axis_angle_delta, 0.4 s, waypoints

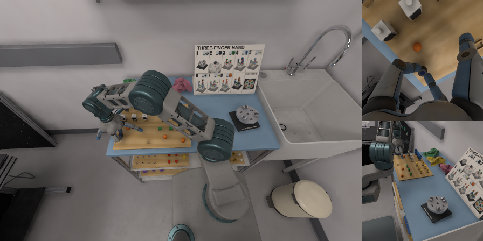R 384 476 45, 0 0 -100, -98 -18 0, 17, tips 0 -18 156, 111 0 148, 0 18 157, -111 0 148. Base. Head -2 57. Camera 11 161 731, 55 -2 -83, -3 -100 0

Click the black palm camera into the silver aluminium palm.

position: 1.5 -6.9 3.2; rotation: 0.00 -0.03 -1.00 4.0; gripper: 0.2; thumb: 0.0 1.6 -0.9; index: -1.1 0.0 0.7; middle: 0.0 -2.6 -1.6; ring: 1.1 0.0 0.7
base: 0.0 0.0 0.0
head: -0.1 -0.1
